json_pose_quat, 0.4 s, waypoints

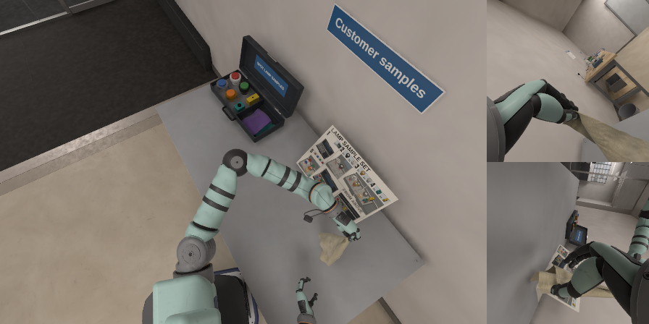R 436 49 151, 73 35 -59, -34 93 14, 46, tips 12 10 105, 18 68 105, 3 69 105. L 570 188 353, 33 -43 -84, -51 67 -54, 0, tips 12 -32 106, 19 -39 105, 7 -40 106. Base. Camera 200 131 1207, 6 43 -90, 98 -17 -2
{"right": {"position": [0.436, 0.049, 0.151], "rotation": [0.430, -0.124, 0.884, 0.138], "gripper": 0.046, "thumb": [0.012, 0.010, 0.105], "index": [0.018, 0.068, 0.105], "middle": [0.003, 0.069, 0.105]}, "left": {"position": [0.570, 0.188, 0.353], "rotation": [0.090, -0.306, 0.909, -0.267], "gripper": 0.000, "thumb": [0.012, -0.032, 0.106], "index": [0.019, -0.039, 0.105], "middle": [0.007, -0.040, 0.106]}, "base": [0.000, 0.000, 0.000]}

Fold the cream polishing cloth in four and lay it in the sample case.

{"right": {"position": [0.427, 0.056, 0.158], "rotation": [0.486, -0.170, 0.848, 0.126], "gripper": 0.049, "thumb": [0.012, 0.009, 0.105], "index": [0.018, 0.070, 0.105], "middle": [0.003, 0.071, 0.105]}, "left": {"position": [0.558, 0.189, 0.389], "rotation": [0.088, -0.300, 0.913, -0.262], "thumb": [0.015, -0.056, 0.096], "index": [0.015, -0.026, 0.098], "middle": [0.004, -0.033, 0.101]}}
